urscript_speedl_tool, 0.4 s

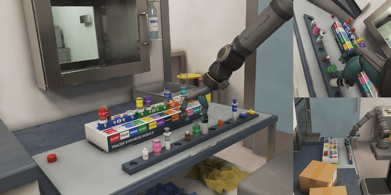R 137 276 784, 0 100 1, -92 0 39, 34, tips 13 16 104, 20 63 105, 5 63 105. Base. Camera 1145, -2 25 97, 100 7 0

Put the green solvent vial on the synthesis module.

speedl(in_tool([0.002, -0.002, 0.004, 0.00, 0.01, -0.01]), a=5)
rq_move(145)
set_thumb([0.000, 0.000, 0.000])
set_index([0.000, 0.000, 0.000])
set_middle([0.000, 0.000, 0.000])
set_base([0.000, 0.000, 0.000])
